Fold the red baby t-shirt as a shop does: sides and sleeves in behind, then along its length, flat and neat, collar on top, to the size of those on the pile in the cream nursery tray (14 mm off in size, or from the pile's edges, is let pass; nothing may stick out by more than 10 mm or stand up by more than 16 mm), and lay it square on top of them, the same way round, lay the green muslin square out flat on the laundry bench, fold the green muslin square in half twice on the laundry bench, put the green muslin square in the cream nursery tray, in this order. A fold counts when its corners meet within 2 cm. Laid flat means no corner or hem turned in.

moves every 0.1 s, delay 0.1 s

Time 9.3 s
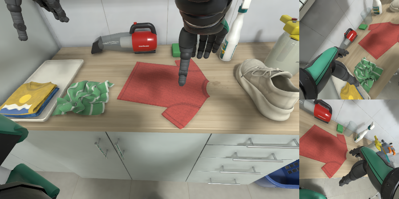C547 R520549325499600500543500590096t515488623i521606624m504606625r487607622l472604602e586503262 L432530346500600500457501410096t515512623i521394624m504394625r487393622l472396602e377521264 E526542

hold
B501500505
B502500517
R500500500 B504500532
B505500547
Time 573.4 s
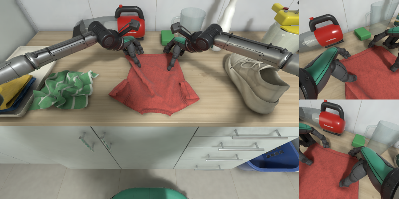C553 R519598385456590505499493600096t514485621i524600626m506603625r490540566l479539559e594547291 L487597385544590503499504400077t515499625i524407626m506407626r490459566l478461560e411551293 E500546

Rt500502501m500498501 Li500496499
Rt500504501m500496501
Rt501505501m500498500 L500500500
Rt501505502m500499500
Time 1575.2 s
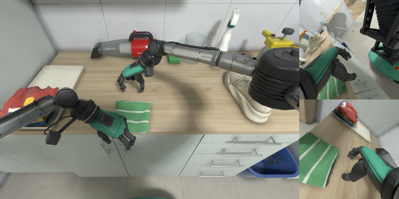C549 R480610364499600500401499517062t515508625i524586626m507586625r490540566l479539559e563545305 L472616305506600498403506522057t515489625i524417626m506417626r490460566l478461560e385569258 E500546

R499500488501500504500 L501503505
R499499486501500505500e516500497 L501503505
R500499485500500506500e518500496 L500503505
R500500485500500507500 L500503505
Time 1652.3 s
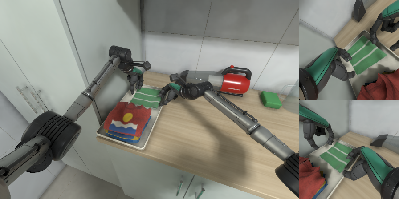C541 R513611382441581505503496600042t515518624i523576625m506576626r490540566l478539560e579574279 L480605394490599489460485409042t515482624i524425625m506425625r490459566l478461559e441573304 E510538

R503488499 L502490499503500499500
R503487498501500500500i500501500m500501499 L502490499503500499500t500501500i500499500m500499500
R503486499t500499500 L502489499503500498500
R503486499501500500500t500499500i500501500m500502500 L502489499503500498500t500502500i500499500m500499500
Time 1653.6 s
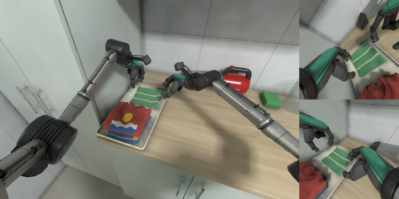C541 R516599382442581507503493600046t515516624i524577625m507577625r490540566l478539560e584571279 L482596394494600499460496408046t515484624i524423625m507423626r490459566l478461559e438574302 E510538

R505487490501500498500 L502486494502499499500t500502500i500498500m500498500
R506485488501500497500t500498500i500502500m500503500 L503484493502499499500t500502500i500498500m500498500
R507484487502500497500t500497500i500503500m500503500 L503482492502499499500t500503500i500497500m500497500
R508483486502500498500e516494493 L503482490502499499500
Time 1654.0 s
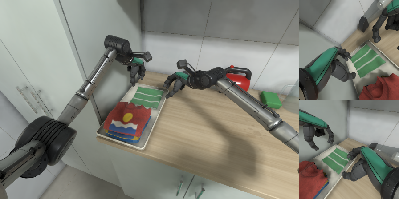C541 R518594378444582509503491600051t515514624i524580625m507580625r490540566l478539560e588570277 L483590392495600502461500408051t514486624i524420625m507420626r490459566l478461559e437575302 E510538

R509483485501500498500t500496500i500504500m500504500 L504482489502499499500t501504500i500496500m500496500
R511482484501500497500t500498500i500502500m500502500 L505482487503499499500t501502500i500498500m500498500
R512483482502500497500t500495500i500505500m500504500 L505483485503499499500t500505500i500495500m500495500
R512484480502500497500t500498500i500502500m500502500 L505483484503499499500t500502500i500498500m500498500
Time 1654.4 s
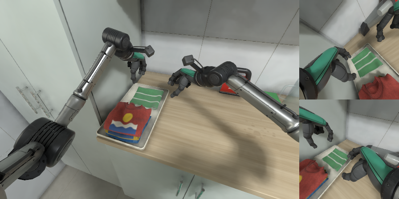C541 R523587372447584512503488599059t515510624i524584625m507584625r490540566l478539560e595568273 L485582387497600506463504407058t515490624i524416625m507416626r490459566l478461559e436576301 E510538

R513485480502500496500t500494500i500506500m500506500 L506484483503499499500t500507500i500494500m500494500
R514486480502500496500t500498500i500502500m500502500 L506486482503499498500t500502500i500498500m500498500
R515486478502500496500t500493500i500507500m500507500 L507487479503499498500t500507500i500493500m500493500e494505496
R516487477502500496500t500498500i500502500m500502500 L507487478504499499500t500502500i500498500m500498500
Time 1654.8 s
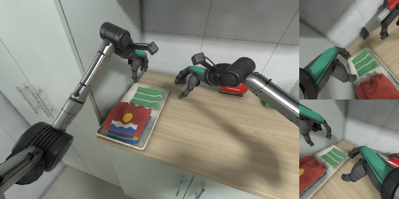C541 R529581363452586515503484599068t515505624i524589625m507589625r490540566l478539560e603566267 L488575380499599511464510407068t515495624i524411625m507411626r490459566l478461559e435578299 E510538

R517488477502500496500t500493500i500507500m500507500 L506488476504498499500t500508500i500493500m500493500
R517488477502501496500t500497500i500502500m500502500 L506488475503498498500t500503500i500498500m500498500
R517489477502501496500t500492500i500507500m500507500 L507489475503499498500t500508500i500493500m500493500
R517491478502500496500t500497500i500502500m500503500 L507491475503499499500t500503500i500497500m500497500
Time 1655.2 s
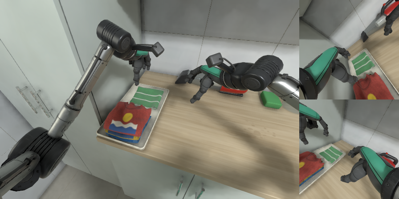C541 R536575353458589519503480598080t515499624i524595626m507594625r490540566l478539560e611563259 L491570370501599517467516407080t515501625i524406626m507406626r490459566l478461559e433581297 E510538

R516492479502500497500t500493500i500507500m500507500 L507492475503499499500t500507500i500494500m500492500
R516493479502500497500t500497500i500503500m500503500 L507493475503499499500t500503500m499496500
R515494480501500497500t500494499i500506499m500506500 L506494476503499499500t500506499i500494499m499494499
R514495482501500497500t500498500i500502500m499503500e513485479 L505496478502499499500t500502499i500497499m500497499
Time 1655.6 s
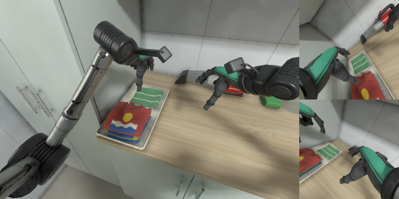C541 R544571344463590523503476597093t515492624i524602626m507600625r490540566l478539560e618559249 L494566359502597523469522408094t515508624i524399626m507399626r490459566l478461559e433584295 E510538

R513496484501500498500t500496499i500504499m499505500 L505497480502499499500t500504499i500496499m500496500
R511497487501500498500 L504497484m500497500
R507498492 L502499490
L501500497
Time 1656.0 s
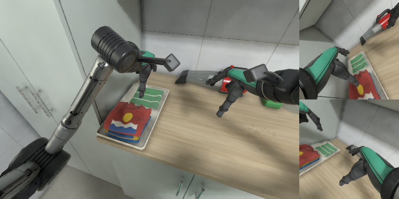C541 R550570337466591525502474597096t515488623i524605624m506605625r490540566l478539560e623553240 L496565351503596526471526408096t515511623i524394624m506394625r490459566l478461559e433586293 E510538

L500500500500500500500
hold
hold
hold
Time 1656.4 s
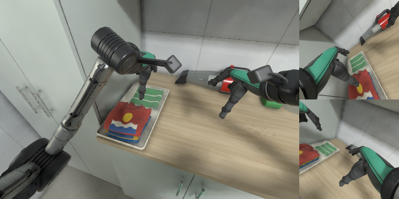C541 R550570336466591525502474597096t515488623i524606624m506606625r490540566l478539560e623553239 L496565350503596526471526408096t515512623i524394624m506394625r490459566l478461559e433586292 E510538

hold
hold
hold
hold
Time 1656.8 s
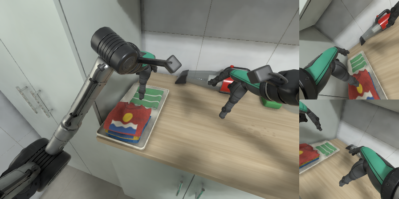C541 R550570336466591525502474597096t515488623i524606624m506606625r490540566l478539560e623553239 L496565350503596526471526408096t515512623i524394624m506394625r490459566l479461559e433586293 E510538

hold
hold
hold
hold
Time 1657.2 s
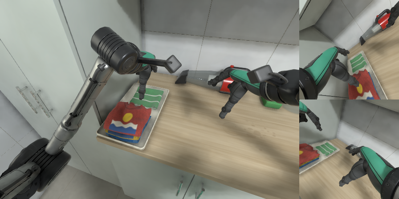C541 R550570336466591525502474597096t515488623i524606624m506606625r490540566l478539560e623553239 L496565350503596526471526408096t515512623i524394624m506394625r490459566l478461559e433586293 E510538

done
